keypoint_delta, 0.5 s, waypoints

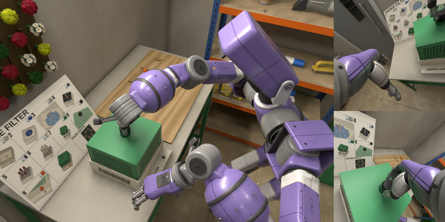R -127 672 565, 0 100 1, -18 -1 98, 32, tips 14 23 125, 24 70 125, 6 70 125, -10 43 56. L -3 679 314, 0 100 0, 99 0 12, 96, tips 15 12 123, 21 -106 124, 4 -106 125, -13 -107 122. Base. Camera 882, 3 72 70, 100 -4 0

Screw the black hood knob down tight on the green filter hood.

R500501502515499496487500499t500497500i500502500m500502500r500500500 L500500500 B500500500
